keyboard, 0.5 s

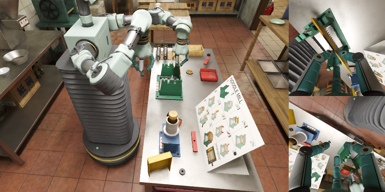R -21 512 721, 0 100 0, 9 0 100, 44, tips 0 -30 147, 26 15 147, -26 15 147. L 206 650 969, 0 100 1, 100 0 -9, 0, tips 0 10 146, 5 -4 146, -5 -4 146. Base. Camera 853, -2 69 72, 100 3 0

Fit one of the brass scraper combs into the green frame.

L> f40 z30
